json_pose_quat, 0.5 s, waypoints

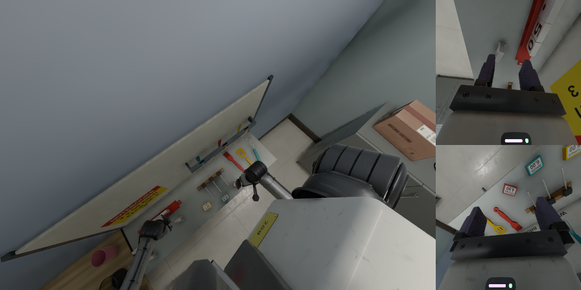R 138 -216 209, -6 22 -97, 57 81 14, 94. L 333 233 142, 0 0 -100, 98 -17 0, 47. Base. Camera 197 -42 1036, 24 -27 -93, -75 -66 0
{"right": {"position": [0.138, -0.216, 0.209], "rotation": [0.063, -0.292, -0.950, -0.095], "gripper": 0.094}, "left": {"position": [0.333, 0.233, 0.142], "rotation": [0.001, -0.766, -0.643, -0.001], "gripper": 0.047}, "base": [0.000, 0.000, 0.000]}

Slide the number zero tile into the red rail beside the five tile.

{"right": {"position": [0.139, -0.217, 0.208]}, "left": {"position": [0.327, 0.233, 0.144], "rotation": [0.001, -0.766, -0.643, 0.001]}}
